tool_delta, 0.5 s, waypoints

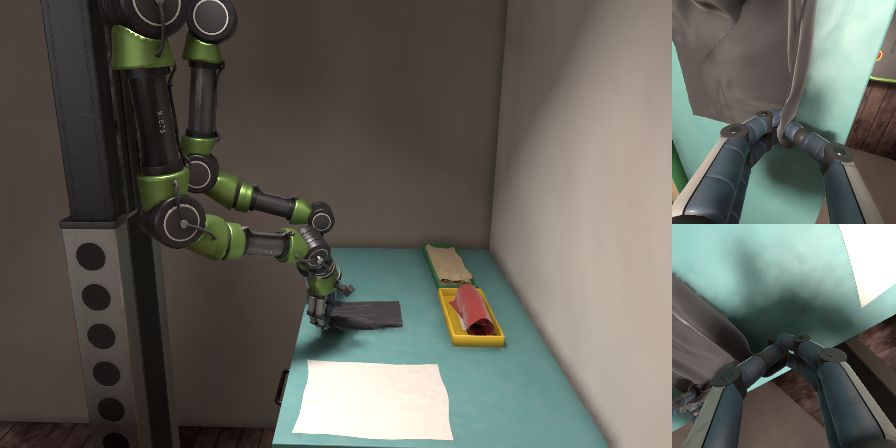R -37 643 1301, -7 100 5, -55 0 -84, 0, tips 0 -8 146, 12 1 146, -12 2 147. L -27 660 1496, 37 93 -2, -93 37 5, 0, tips 0 6 145, 12 -3 148, -12 -3 148. Base. Camera 1491, 0 28 96, 100 1 0

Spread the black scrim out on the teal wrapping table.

R500500500500500500539t500476499i500527500m500527500 L500500500t500477487i500521489m500521488 B500500500
